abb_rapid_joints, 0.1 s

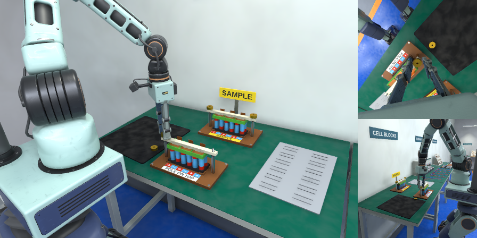R joints 116 -39 105 137 56 47 -22, 351 4 899, 0 0 -100, 49 87 0, 35. Torso joints 354. Base. Camera -180 -523 1300, 68 59 -44, 63 -78 -6
MoveAbsJ [115.7,-39.0,105.4,136.8,56.0,47.2,-22.3], vmax, fine, tool0;
g_MoveTo 34.5;
Set_torso [354.4];
Set_base [0.0,0.0,0.0];

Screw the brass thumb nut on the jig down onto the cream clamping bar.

MoveAbsJ [118.9,-33.3,110.6,136.7,50.0,42.3,-46.5], vmax, fine, tool0;
Set_base [0.0,0.2,0.0];
